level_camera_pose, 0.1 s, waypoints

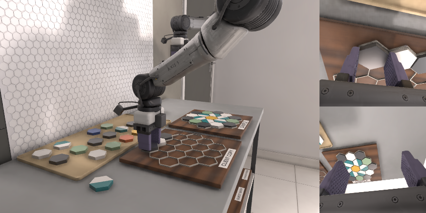R 100 44 1195, 0 100 0, 47 0 88, 94. L -31 271 661, 0 100 0, 47 0 88, 47. Base. Camera 309, 0 23 97, 100 0 0
R525511549500600500547500588094 L492568415500600500547500588047 B500500500

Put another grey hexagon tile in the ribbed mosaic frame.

L492568415500600500547500588057
